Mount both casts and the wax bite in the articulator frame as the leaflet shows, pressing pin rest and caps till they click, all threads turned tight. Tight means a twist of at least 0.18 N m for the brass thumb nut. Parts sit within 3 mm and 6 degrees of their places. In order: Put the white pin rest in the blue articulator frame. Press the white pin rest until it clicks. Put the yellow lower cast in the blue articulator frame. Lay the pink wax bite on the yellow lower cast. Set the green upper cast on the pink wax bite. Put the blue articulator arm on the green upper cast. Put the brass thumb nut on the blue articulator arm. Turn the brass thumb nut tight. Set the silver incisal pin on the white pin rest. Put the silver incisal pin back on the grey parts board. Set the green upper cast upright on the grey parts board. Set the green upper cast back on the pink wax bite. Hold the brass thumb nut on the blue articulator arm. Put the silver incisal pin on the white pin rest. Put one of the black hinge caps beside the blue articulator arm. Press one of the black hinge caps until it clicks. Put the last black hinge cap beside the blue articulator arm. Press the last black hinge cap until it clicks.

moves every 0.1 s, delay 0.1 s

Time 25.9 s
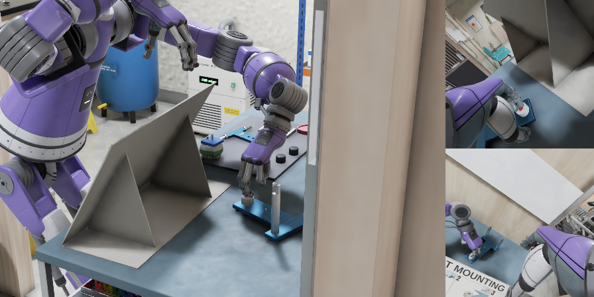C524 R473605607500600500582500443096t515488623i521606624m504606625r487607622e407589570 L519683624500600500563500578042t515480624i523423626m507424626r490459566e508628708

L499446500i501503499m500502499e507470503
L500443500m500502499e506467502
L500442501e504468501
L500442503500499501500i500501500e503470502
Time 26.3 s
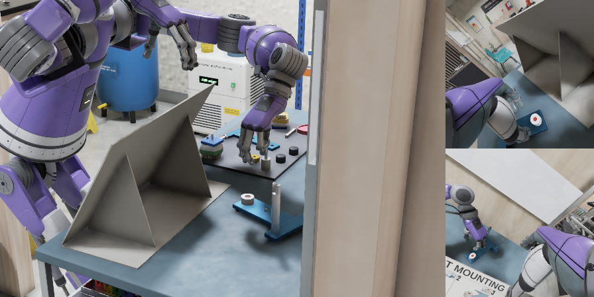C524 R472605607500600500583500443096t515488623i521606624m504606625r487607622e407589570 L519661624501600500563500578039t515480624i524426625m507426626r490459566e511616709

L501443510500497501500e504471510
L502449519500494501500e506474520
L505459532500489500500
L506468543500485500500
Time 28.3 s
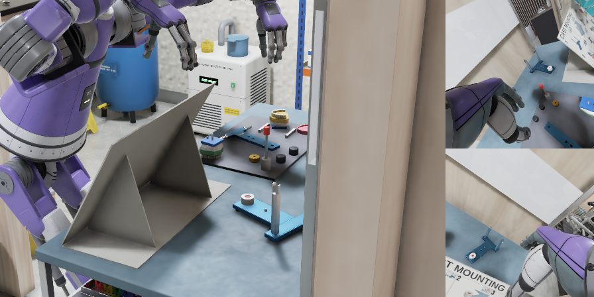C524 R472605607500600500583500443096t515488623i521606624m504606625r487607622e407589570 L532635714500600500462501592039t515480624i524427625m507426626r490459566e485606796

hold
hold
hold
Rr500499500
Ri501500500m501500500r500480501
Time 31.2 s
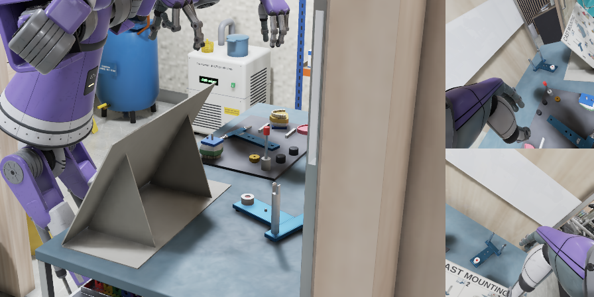C524 R477596617500600501584500445096t515488623i524605624m506606625r490540566e417587579 L535626725500600500460500592039t515480624i524427625m507426626r490459566e488609803

B497535509
B497537510
B497537510
B498536510
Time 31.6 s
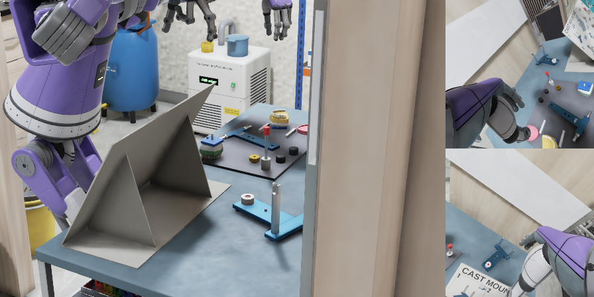C524 R483596634500600500585500447096t515488623i524605624m506606625r490540566e425587594 L538626743500600500457500590039t515480624i524427625m507426626r490459566e490609819

B498533509
B498529508
B498524506
B499518505
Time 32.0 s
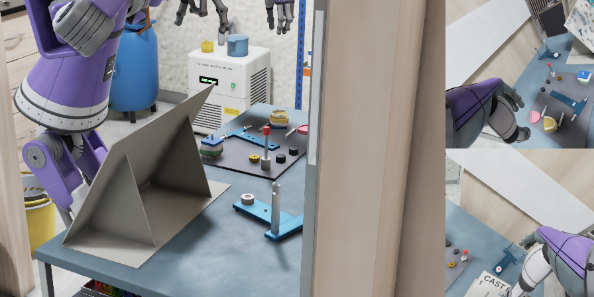C524 R489596648500600500586500449096t515488623i524605624m506606625r490540566e431587606 L541626758500600500455500589039t515480624i524427625m507426626r490459566e491609833

B500513504
hold
B501505505
B503510512
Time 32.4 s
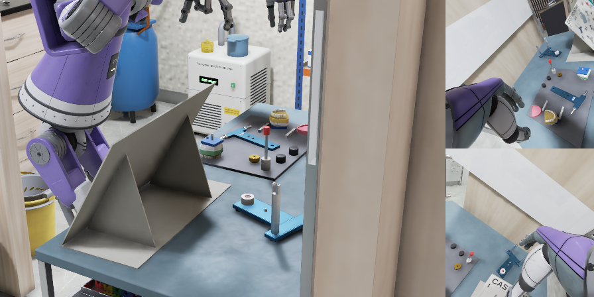C524 R491596651500600500587500450096t515488623i524605624m506606625r490540566e434587610 L542626763500600500454500589039t515480624i524427625m507426626r490459566e491609837

B506519522
B509526530
B510532536
B511534539
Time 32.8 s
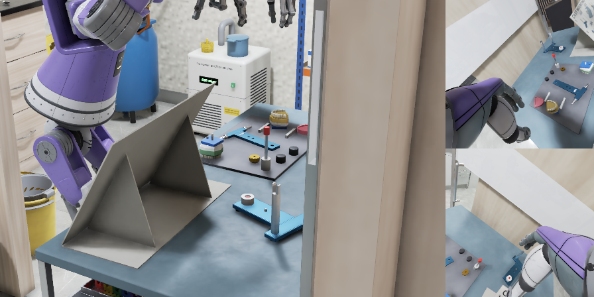C524 R501596663500600501590500456096t515488623i524605624m506606625r490540566e444587616 L545626777500600500449500586039t515480624i524427625m507426626r490459566e489609846

B510533537
B509529533
B507523526
B505515517
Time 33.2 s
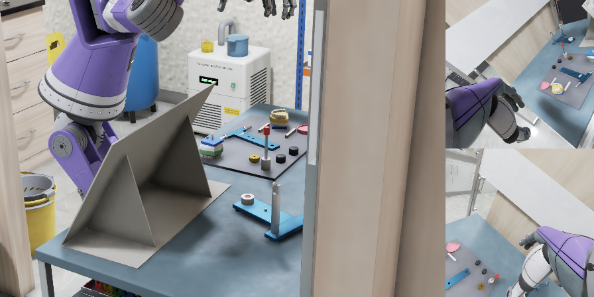C524 R516596685500600500594500466096t515488623i524605624m506606625r490540566e467587634 L548626804500600500440500580039t515480624i524427625m507426626r490459566e484609868

B502506508
R499500497
hold
hold
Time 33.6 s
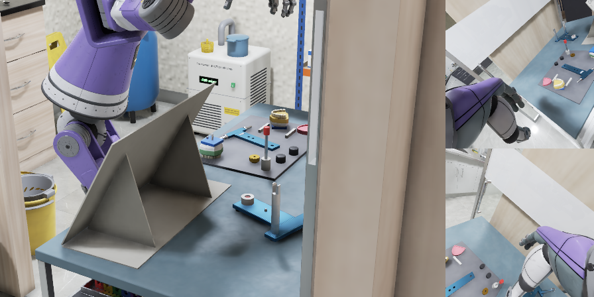C524 R518596687500600501594500467096t515488623i524605624m506606625r490540566e470587636 L547626806500600500439500579039t515480624i524427625m507426626r490459566e483609870

hold
hold
hold
hold
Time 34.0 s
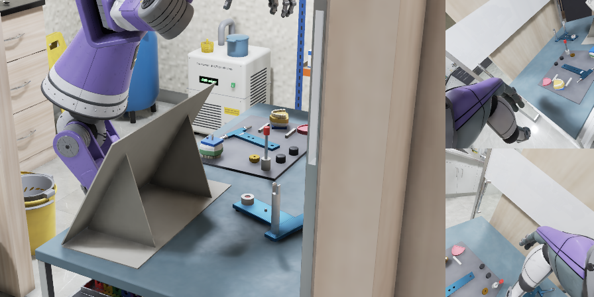C524 R518596688500600500594500467096t515488623i524605624m506606625r490540566e469587636 L548626806500600500439500579039t515480624i524427625m507426626r490459566e483609870

hold
hold
hold
R500501501
R500502503502500501500
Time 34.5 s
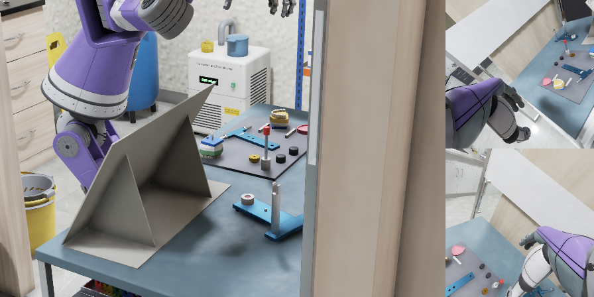C524 R518596688500600501594500467096t515488623i524605624m506606625r490540566e470587636 L547626806500600500439500579039t515480624i524427625m507426626r490459566e483609870

R501504506505501502500
R501506510507502503500e500499500
R501509515509502504500e500500499
R500510518512503505500e501501500
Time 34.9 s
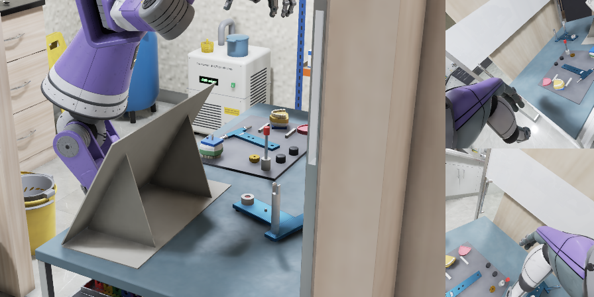C524 R518599692497600509594506466096t515488623i524605624m506606625r490540566e470587636 L548626806500600500439500579039t515480624i524427625m507426626r490459566e483609870

R499512521515504507500e502502501
R498512524517506509500e503501502
R497513528519508511500e502500501
R497513530521510513500e502502500
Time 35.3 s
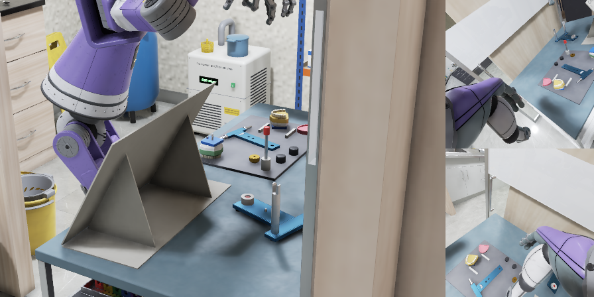C524 R517604703487594533589526462096t515488623i524605624m506606625r490540566e471588637 L547626806500600500439500579039t515480624i524427625m507426626r490459566e483609870

R495513532523512515500e502503501
R494511534525515519500e504504502
R493508537526518522500e503502501
R494508536526521526500e503503501
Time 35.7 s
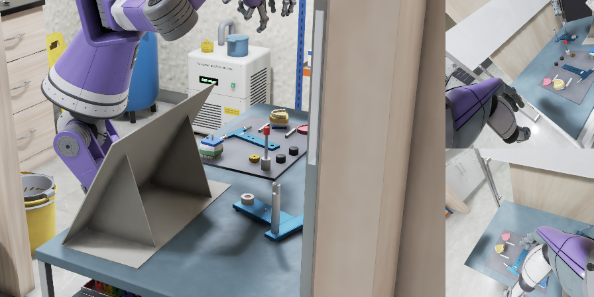C524 R515607718476572566570560460096t515488623i524605624m506606625r490540566e473589637 L547626806500600500439500579039t515480624i524427625m507426626r490459566e483609870

R494504536526524530500e502503500
R496501535526526534500e503504501
R499500534526529539500e504505502
R504497531524532543500e504504502
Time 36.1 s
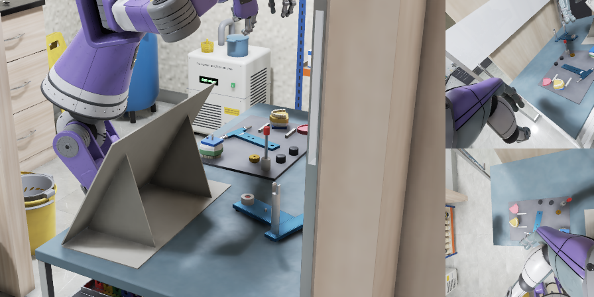C524 R513607732480537591528591469096t515488623i524605624m506606625r490540566e474590638 L547626806500600500439500579039t515480624i524427625m507426626r490459566e483609870

R509497528522535549500e504504502
R515498524521536553500e504505502
R521499520520537557500e503505501
R527504514518538561500e503505501
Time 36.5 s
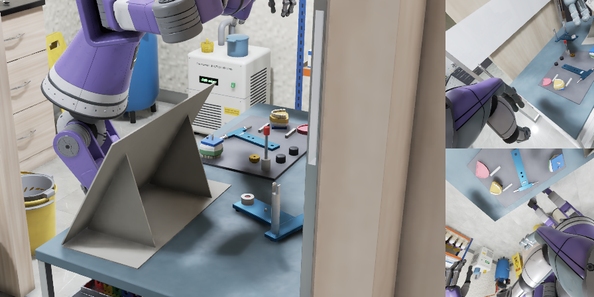C524 R521605744523501597446583512096t515488623i524605624m506606625r490540566e476592639 L547626806500600500439500579039t515480624i524427625m507426626r490459566e483609870

R531509509516538564500e504506502
R536515504516539568500e504507502
R538523499516538570500e504506502
R539529493516538570500e503504502
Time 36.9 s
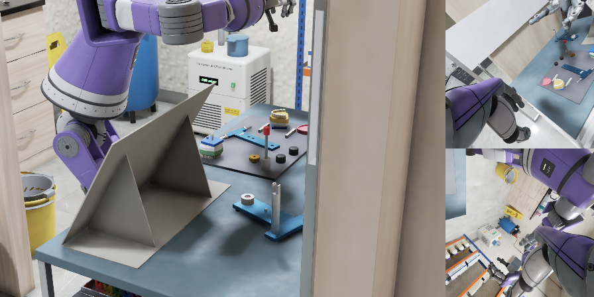C524 R536611745562522575422505563096t515488623i524605624m506606625r490540566e478594640 L547626806500600500439500579039t515480624i524427625m507426626r490459566e483609870

R540537488517539572500
R539544485518541572500
R539550485519543571500
R540547491518544564500
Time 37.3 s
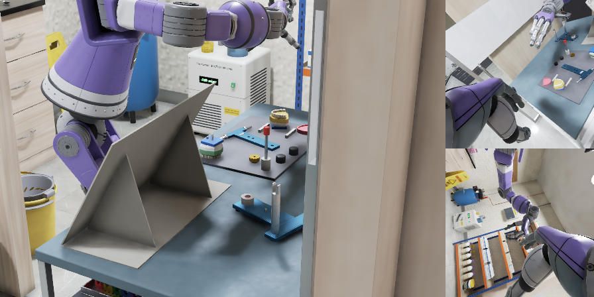C524 R552630739551568553501438579096t515488623i524605624m506606625r490540566e480596641 L547626806500600500439500579039t515480624i524427625m507426626r490459566e483609870

R539537508513540551500
R534518532506532534500
R526503551500525521500e542494545
R515498557497521516500e539496549
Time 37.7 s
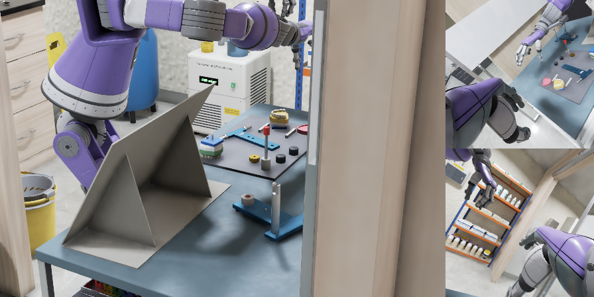C524 R566640748531585543567448554096t515488623i524605624m506606625r490540566e494594654 L548626806500600500439500579039t515480624i524427625m507426626r490459566e483609870

R506503548498522520500
R502510532501529526500
R500517515503537531500e519490540
R497521501504543533500e514487535
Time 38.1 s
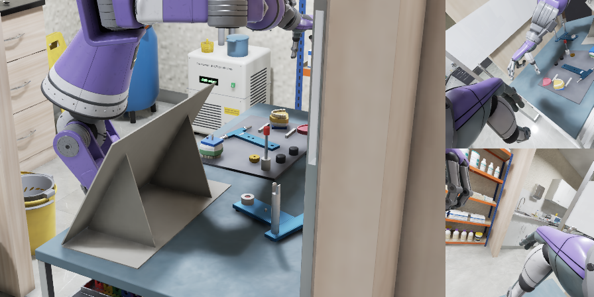C524 R567645762514593535596478520096t515488623i524605624m506606625r490540566e505592672 L547626806500600500439500579039t515480624i524427625m507426626r490459566e483609870

R494519492503545530500e510485531
R489518487501546526500e508488529
R486514484499544521500e506488527
R483511483497543518500e505488527
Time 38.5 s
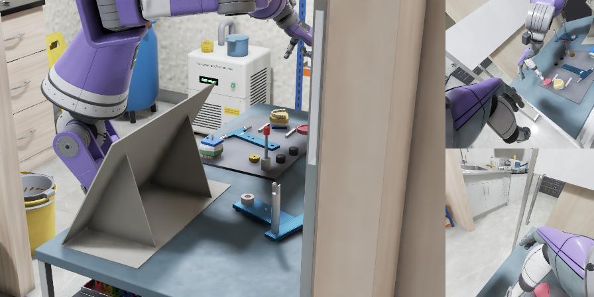C524 R562652757500594535589516458096t515488623i524605624m506606625r490540566e509587683 L547626806500600500439500579039t515480624i524427625m507426626r490459566e483609870

R481507483494540515500e504490526
R479503484492537513500e503491524
R478500484491535510500e502491523
R478497485490532508500e501492520
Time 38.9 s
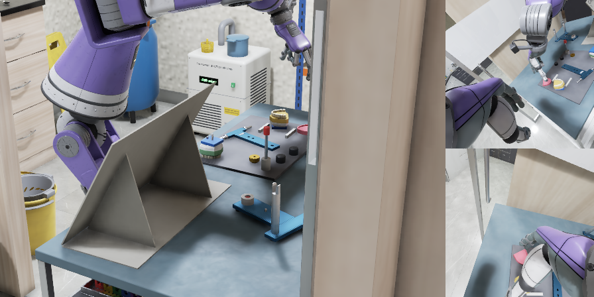C524 R555654751499596529555524420096t515488623i524605624m506606625r490540566e510584690 L548626806500600500439500579039t515480624i524427625m507426626r490459566e483609870

R480494487489528505500e500492519
R480494488489524504500e500493518
R482492490490520503500
R484492491490518503500
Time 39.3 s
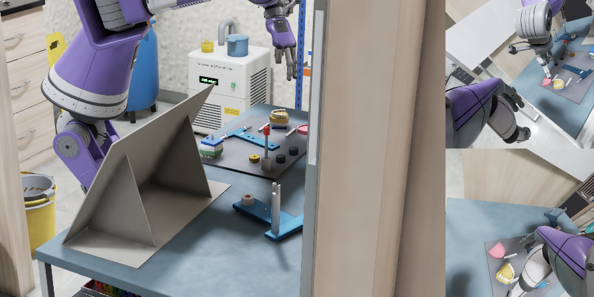C524 R545652745501599513516513402096t515488623i524605624m506606625r490540566e511580699 L547626806500600500439500579039t515480624i524427625m507426626r490459566e483609870

R486492493491515502500
R489493495492511501500
R492494496494509501500
R494496497496506501500
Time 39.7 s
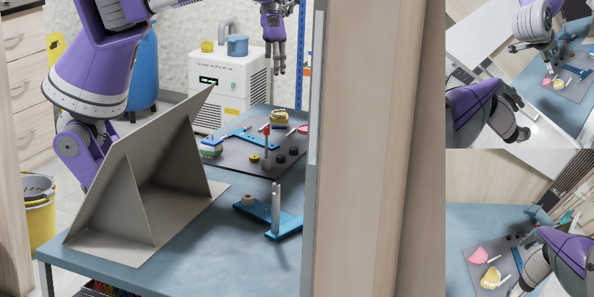C524 R540649742500600502498502400096t515488623i524605624m506606625r490540566e511579703 L547626806500600500439500579039t515480624i524427625m507426626r490459566e483609870

R496498498498503500500
R498499500499501500500
R500500500
hold
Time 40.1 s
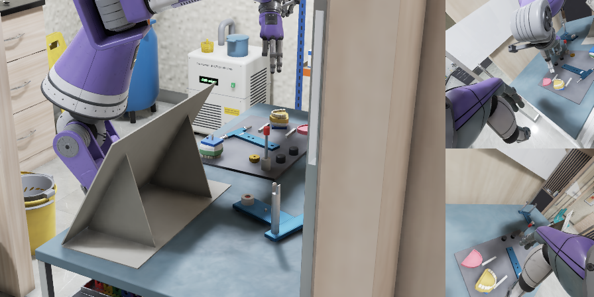C524 R539648742500600500495500400096t515488623i524605624m506606625r490540566e511579704 L547626806500600500439500579039t515480624i524427625m507426626r490459566e483609870

hold
Rt500503501i500494501m500497500
Rt500508501i500489501m500492500e499496502
Rt500512501i500486501m500488500
Rt500511500i500495500m500488500
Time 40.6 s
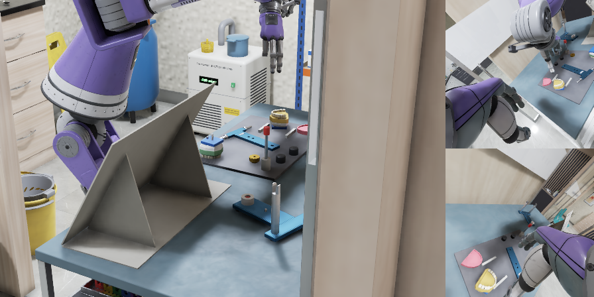C524 R539648742500600500495500400086t515495624i524594626m506599625r490540566e510578704 L547626806500600500439500579039t515480624i524427625m507426626r490459566e483609870

Rt500504500i500496500m500495500
Rt500504500i500498500m500495500
Rt500511501i499494500m500495500r500500499
Rt500503500i500499500m500498500r500500499
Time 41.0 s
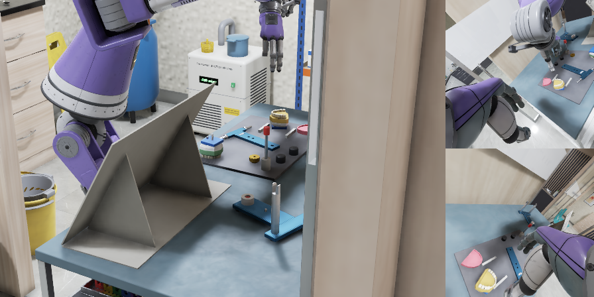C524 R539648742500600500495500400072t515503625i524590626m506590625r490540566e510578704 L547626806500600500439500579039t515480624i524427625m507426626r490459566e483609870

R500503500t500510500i500496500m500495500
R500522500t500497500i500501500m500501500r500500501
R500543500t500497500i500501500r500500501
R500556500e508543501
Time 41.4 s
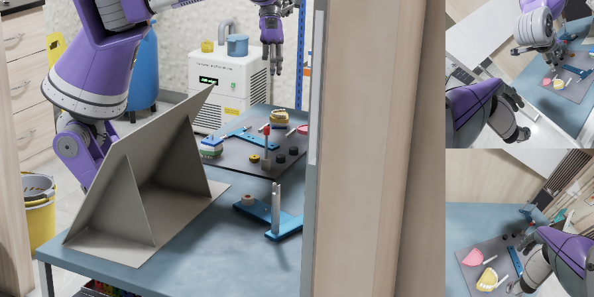C524 R539657742500600500495500400067t515506625i524589626m506589625r490540566e512583705 L547626806500600500439500579039t515480624i524427625m507426626r490459566e483609870

R500553500e507549499
R500543500e504543498
R500530500e502529501
R500514500
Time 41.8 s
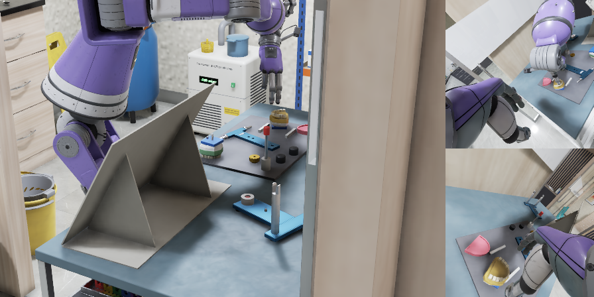C524 R539674742499600500495500400070t515504625i524589626m506590625r490540566e514600705 L548626806500600500439500579039t515480624i524427625m507426626r490459566e483609870

hold
hold
R508509500e500514501
R516518499e499527502
